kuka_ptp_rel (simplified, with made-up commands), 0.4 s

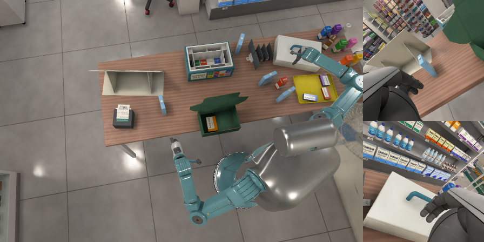R joints 47 90 -47 102 52 -76 89, 435 -597 968, 6 4 -100, 36 -93 -2, 64, tips 15 7 124, 21 87 125, 4 86 125. L joints 6 47 21 131 58 -88 5, 418 361 981, 8 -3 -100, -96 26 -8, 96, tips 15 12 123, 21 -106 124, 4 -106 125. Torso joints 303. Base. Camera 221 487 2278, 23 -18 -96, -60 -80 0

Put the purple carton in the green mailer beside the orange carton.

R: PTP_REL {A1 -4.69, A2 4.22, A3 -4.55, A4 -7.19, A5 2.79, A6 3.19, A7 9.08}
R: GRIP(64.3)
